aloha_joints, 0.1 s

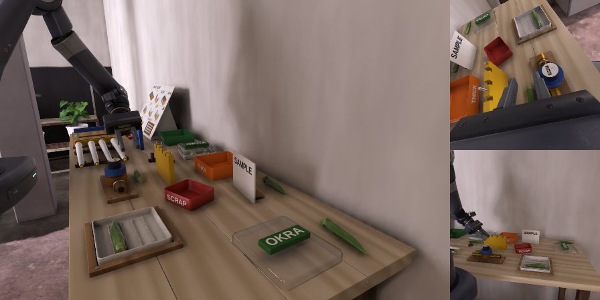R joints -36 46 96 -49 72 -32, 446 83 120, 19 -75 -63, -98 -18 -7, 32. Torso joints 511. Base. Camera 509 -776 329, 26 93 -27, 96 -27 -2
[-0.630, 0.799, 1.670, -0.860, 1.255, -0.558, 0.29, 0.511, 0.000, 0.000, 0.000]

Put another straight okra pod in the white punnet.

[-0.706, 0.900, 1.566, -0.812, 1.289, -0.515, 0.29, 0.511, 0.000, 0.000, 0.000]
